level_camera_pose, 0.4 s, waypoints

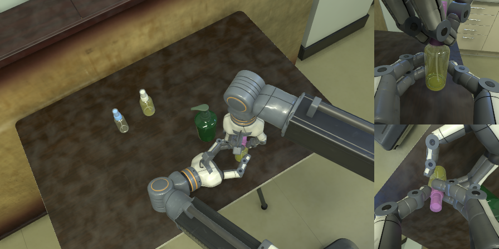R 70 842 402, 4 100 2, -98 3 21, 6, tips 0 -15 144, 12 1 143, -12 14 147. L 66 895 402, 82 21 53, 54 -1 -84, 26, tips 0 21 145, 12 -22 146, -12 -22 146. Camera 983, -8 87 48, 100 9 0
R517710351504600502402503521006t500500500i500500500m500500500 L516724350582521553554499416026t500500500i500500500m500500500

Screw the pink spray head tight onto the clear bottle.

R517711350504600501456501590000t500513495i500496498m500482493 L516724350582521553554499416011t500481493i500515495m500516495
